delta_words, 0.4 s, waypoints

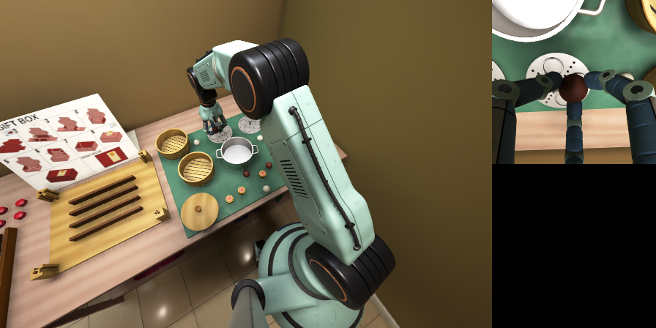R -142 581 505, 0 100 -1, -100 1 8, 26, tips 0 -22 146, 18 10 146, -17 10 146. Base. Camera 705, 0 87 49, 100 0 0

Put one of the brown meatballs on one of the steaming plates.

R left 14 down 38 away 87 tipaway 1 tipleft 1 close 15t500507497i488495495m509494496 B500500500
